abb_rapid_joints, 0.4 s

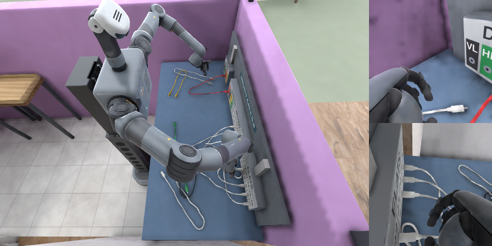R joints 86 63 -111 87 -100 69 -6, 565 -300 88, 42 11 -90, -47 -83 -32, 7, tips 18 30 107, 25 63 109, 6 44 75, -13 40 67. L joints 47 95 -78 109 -137 59 -42, 479 457 80, 32 -11 -94, -17 -98 6, 14, tips 17 -25 108, 26 -68 109, 6 -44 75, -13 -41 67. Torso joints 758. Base. Camera 334 -569 984, -3 53 -85, 100 -1 -4
T_ROB_R: MoveAbsJ [85.6,62.5,-110.5,86.6,-99.7,68.8,-6.2], vmax, fine, tool0;
T_ROB_R: g_MoveTo 7.0;
T_ROB_R: Set_thumb [17.8,29.8,107.5];
T_ROB_R: Set_index [25.4,62.8,108.9];
T_ROB_R: Set_middle [5.6,43.9,74.6];
T_ROB_R: Set_ring [-13.1,39.8,66.8];
T_ROB_L: MoveAbsJ [47.3,95.3,-77.5,108.9,-137.1,58.7,-41.8], vmax, fine, tool0;
T_ROB_L: g_MoveTo 14.3;
T_ROB_L: Set_thumb [16.9,-25.0,107.6];
T_ROB_L: Set_index [25.9,-68.0,108.8];
T_ROB_L: Set_middle [5.6,-43.6,74.8];
T_ROB_L: Set_ring [-13.1,-40.6,67.1];
Set_torso [757.9];
Set_base [0.0,0.0,0.0];

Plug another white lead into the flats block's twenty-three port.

T_ROB_R: MoveAbsJ [92.3,78.8,-117.7,104.4,-110.4,67.6,-12.2], vmax, fine, tool0;
T_ROB_R: g_MoveTo 6.5;
T_ROB_R: Set_thumb [17.6,30.3,107.2];
T_ROB_R: Set_index [25.2,62.2,108.7];
T_ROB_R: Set_middle [5.6,43.4,74.2];
T_ROB_R: Set_ring [-13.3,39.8,66.5];
T_ROB_L: MoveAbsJ [44.9,90.3,-79.0,98.2,-138.8,52.6,-45.7], vmax, fine, tool0;
T_ROB_L: Set_thumb [17.0,-24.8,107.6];
T_ROB_L: Set_index [25.3,-68.2,108.7];
T_ROB_L: Set_middle [5.6,-43.6,74.6];
T_ROB_L: Set_ring [-13.4,-40.7,66.4];
Set_base [-0.1,0.0,0.0];
